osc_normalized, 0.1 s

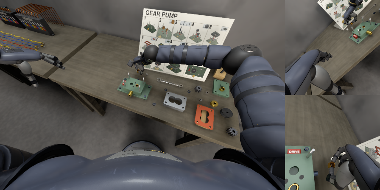R 595 36 928, 1 0 -100, 85 53 1, 6, tips 18 32 106, 19 61 108, 7 45 63, -10 42 56, -22 42 51. L 400 399 1093, 0 0 -100, -87 50 0, 96, tips 15 12 123, 21 -106 124, 4 -106 125, -13 -107 122, -28 -104 102. Base. Head 1 58. Camera 119 2 1406, 52 1 -85, 2 -100 0

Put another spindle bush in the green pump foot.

[-0.033, 0.015, 0.035, 0.004, -0.001, -0.101, 1.00, 0.000, 0.000, 0.000, 0.000, 0.000, 0.000, 0.000, 0.000, 0.000, 0.000, 0.000, 0.000, 0.000, 0.000, 0.000, 0.000, 0.000, 0.000, 0.000, 0.000, 0.000, -1.00, 0.000, 0.000, 0.000, 0.000, 0.000, 0.000, 0.000, 0.000, 0.000, 0.000, 0.000, 0.000, 0.000, 0.000, 0.000, 0.000, 0.000, 0.000, 0.000, 0.000]
